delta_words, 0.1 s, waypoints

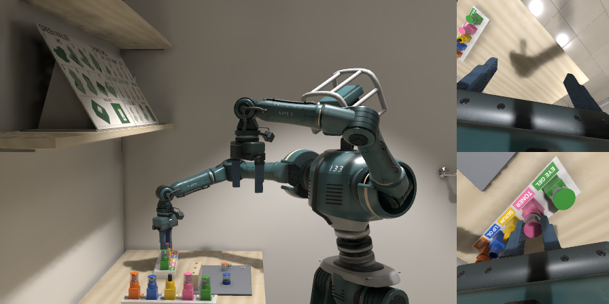R -246 521 2058, 1 100 1, -47 2 -88, 26. L 51 196 1434, 0 100 0, 48 0 -88, 110. Base. Camera 1485, 0 7 100, 100 0 0

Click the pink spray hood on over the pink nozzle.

R down 3 away 1 tipaway 0 close 26 L right 0 B500500500
